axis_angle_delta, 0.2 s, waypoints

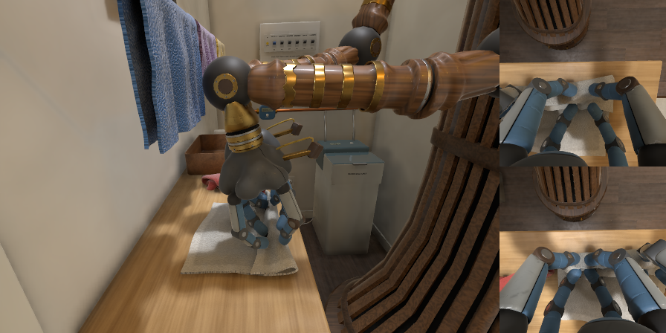R 508 96 908, -29 0 -96, 68 70 -21, 18, tips 0 -20 177, 17 0 176, 0 17 176, -17 1 176. L 507 227 905, -23 0 -97, -68 71 17, 34, tips 0 28 177, 27 0 176, 0 -26 175, -26 0 175. Base. Camera 534 632 1202, 3 -93 -36, -100 -2 -3

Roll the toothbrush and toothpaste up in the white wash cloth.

right position: 0.0 0.0 0.0; rotation: 0.05 -1.00 0.00 0.8; gripper: 1.5; thumb: 0.0 0.1 -0.1; index: -0.1 0.0 -0.1; middle: 0.1 0.0 0.0; ring: 0.1 -0.1 -0.1
left position: 0.0 0.0 0.1; rotation: -0.05 1.00 0.00 2.4; gripper: 3.1; thumb: 0.0 -0.1 0.0; index: -0.1 0.0 0.0; middle: 0.0 0.3 0.0; ring: 0.1 0.0 0.0
base: 0.0 0.0 0.0
